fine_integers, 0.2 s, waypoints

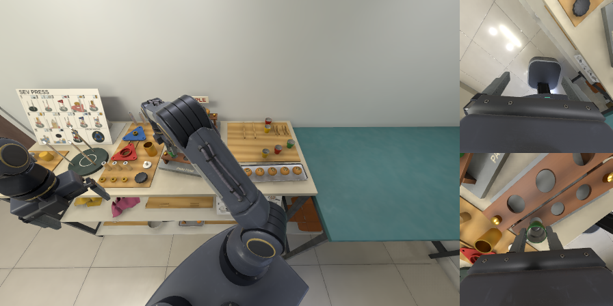R 587 -170 116, -1 0 -100, -99 -12 1, 40. L 420 149 250, 0 0 -100, 0 -100 0, 110. Base. Head -41 50. Camera 31 -50 687, 48 -42 -77, -66 -75 0
58704,-16979,11595,23477,-20775,-59,4025,41998,14869,24953,31414,1,-29,11000,0,0,0,-7158,8741

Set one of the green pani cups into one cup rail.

58710,-17146,10676,23444,-20928,-205,3739,41986,14886,24954,31411,1,-18,11000,1,-1,-1,-7155,8740
